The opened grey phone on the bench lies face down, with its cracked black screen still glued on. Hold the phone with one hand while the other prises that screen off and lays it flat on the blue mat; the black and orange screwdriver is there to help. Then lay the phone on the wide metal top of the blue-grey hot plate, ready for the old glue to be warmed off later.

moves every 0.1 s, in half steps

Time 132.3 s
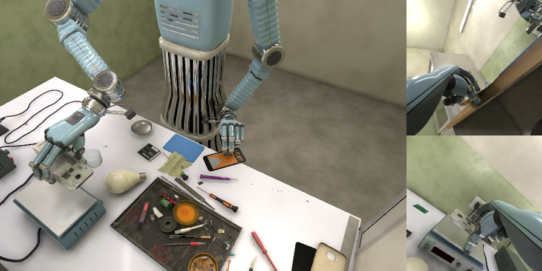C546 R411633346485595474447470421075t516540628i525631628m507631628r490564558l478563551e396578448 L522668392499557418501582557018t516428627i526393628m507394628r490436571l479439563e559610459

Li500505500m500505500
Li500505500m500505500
Li500505500m500505500
Lt500496500i500505500m500505500
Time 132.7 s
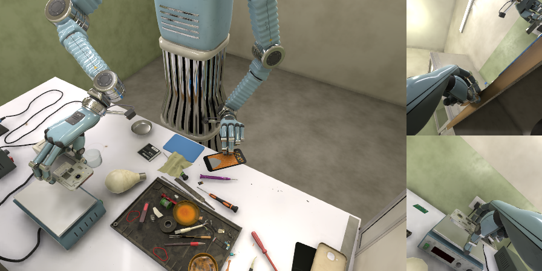C546 R411633346485595474447470421075t516540628i525631628m507631628r490564558l478563551e396578448 L522668392499557418501582557009t517425626i526400628m507400628r490436571l479439563e559610459

Li500505500m500500499
Li500500499
Lt500501498m500500499
Lt500500498i499501499m500501500r500501496l501500497
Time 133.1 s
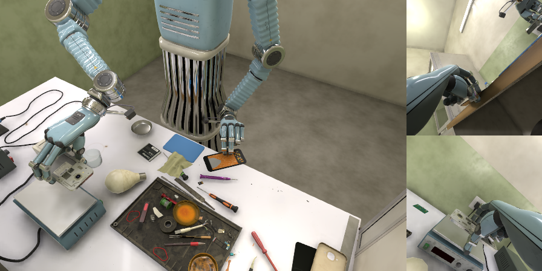C546 R411633346485595474447470421075t516540628i525631628m507631628r490564558l478563551e396578448 L522668392499557418501582557006t517422627i526400627m507400627r490436571l479439563e559610459

hold
Lt500499499i499502500m500502500l501500496
Lt500498499m500502499r500500496l501500496
Li500502499m500503499r500500496
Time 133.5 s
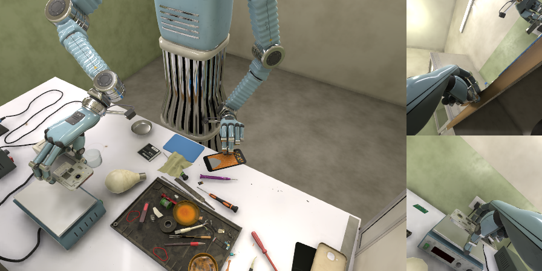C546 R411633346485595474447470421075t516540628i525631628m507631628r490564558l478563551e396578448 L522668392499557418501582557006t517423625i525401627m507400627r491437567l479439558e559610459

Lt500497499r500500496l501500497
Lr500500496l501500497
L500498500l500500497
L500492500r499500496l500500497
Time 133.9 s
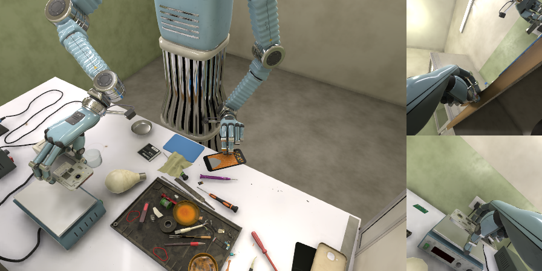C546 R411633346485595474447470421075t516540628i525631628m507631628r490564558l478563551e396578448 L522668391499557418501582557005t517423625i526401627m507401627r491438562l479439554e559610459

L500486500500502500500i499502500l500499497
L500484500r499499498
L500484500t500496499i499504500m500503500r500498498l500499498
L500482500
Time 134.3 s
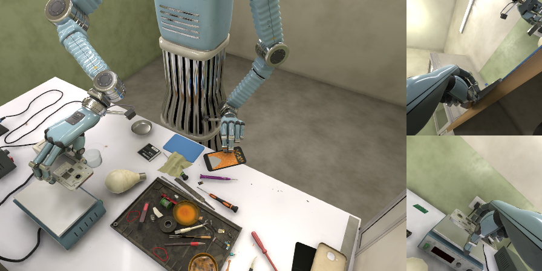C546 R411633346485595474447470421075t516540628i525631628m507631628r490564558l478563551e396578448 L522665391499557418501582557002t516421625i525403627m507403626r490437559l478438551e562609460

L501480499
L500478497i500503499m500502499r499499499
L500478497
L500476497
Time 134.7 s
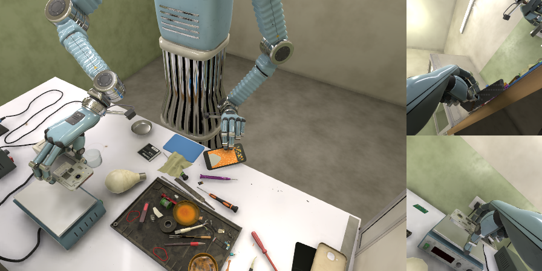C546 R411633346485595474447470421075t516540628i525631628m507631628r490564558l478563551e396578448 L522660391499557418501582557000t516420624i525404627m507404626r490436558l478438551e566606461

L499474496t500498500
L497472494
L496470496
L496470496t500498499
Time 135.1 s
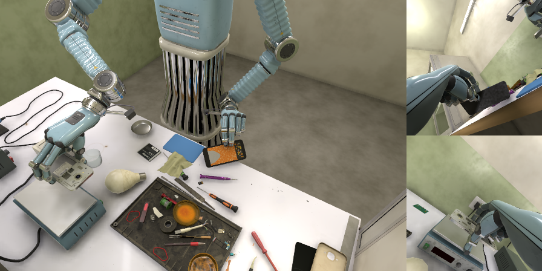C546 R411633346485595474447470421075t516540628i525631628m507631628r490564558l478563551e396578448 L521654390499557418501582557000t516420625i525405627m507404626r490436558l478438551e570604462

L497476497
L499488499
hold
hold
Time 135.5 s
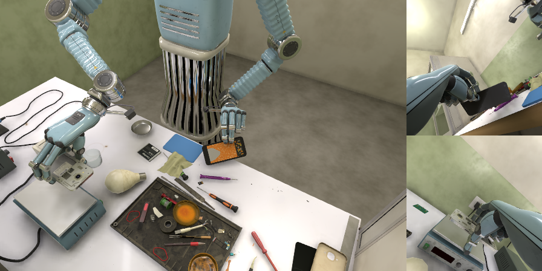C546 R411633346485595474447470421075t516540628i525631628m507631628r490564558l478563551e396578448 L521651389499557418501582557000t516419625i525405627m507404626r490436558l478438551e572603462

L486500506501512504500
L469498511503526506500
L459498513501532507500
L456498513503534508500t501498500
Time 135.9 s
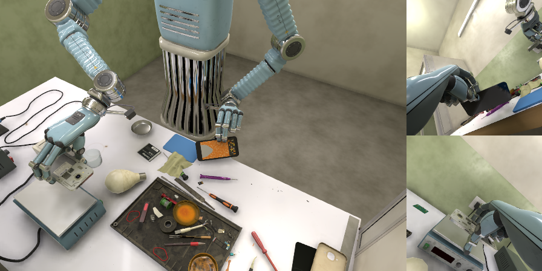C546 R411633346485595474447470421075t516540628i525631628m507631628r490564558l478563551e396578448 L515651391484558420507582557000t516419625i525405627m507404626r490436558l478438551e574602459

L458500514503536508500
L458498514503536508500
L456498513504536507500
L455498511504536507500
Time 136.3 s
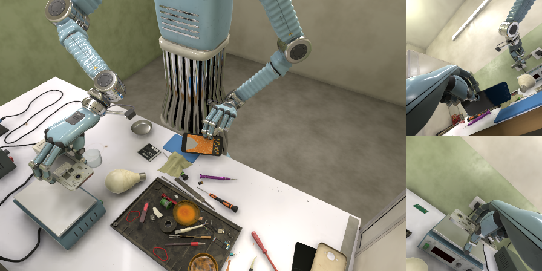C546 R411633346485595474447470421075t516540628i525631628m507631628r490564558l478563551e396578448 L504651394460558429518581556000t517419625i525405627m507404626r490436557l478438551e578600451

Ri500493501m499494499 L456498513503536508500t500498499
L458500511503534508500
L465506510504530507500
L473514507503522506500
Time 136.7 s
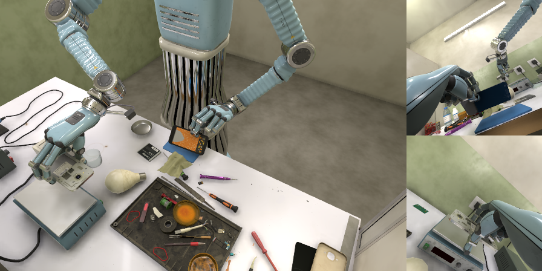C546 R411633346485595474447470421074t516540628i525631628m506631628r490564558l478563551e396578448 L494651397441557443526581553000t516419625i525405627m507404626r490436557l478438551e578600443

L486522503500512503500
L493526501
L500524503499504499500
L501520504499504496500
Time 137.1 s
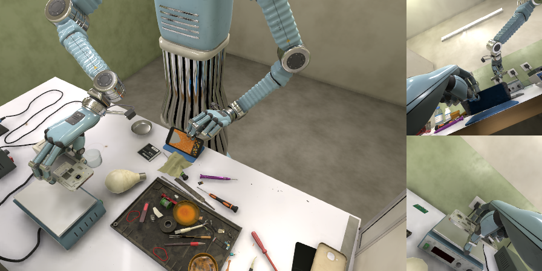C546 R411633346485595474447470421074t516540628i525631628m506631628r490564558l478563551e396578448 L492656398437556447529581551000t516419625i525405627m507404626r490436557l478438551e574603440

L503518506497504494500
L504518507494504494500m500502500
L503516506494504494500
L501516504496502496500
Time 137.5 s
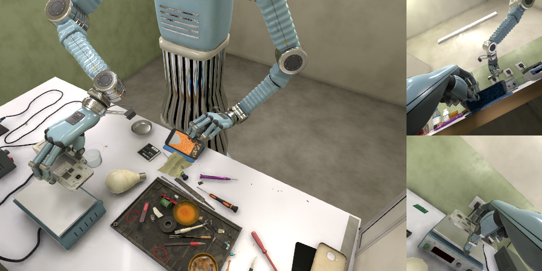C546 R411633346485595474447470421074t516540628i525631628m506631628r490564558l478563551e396578448 L492660399437556447534582547000t516419625i525405626m507404626r490436557l478438551e572604440

L501514504496502496500
L501514504496504493500
Lt501497499m499502500
hold
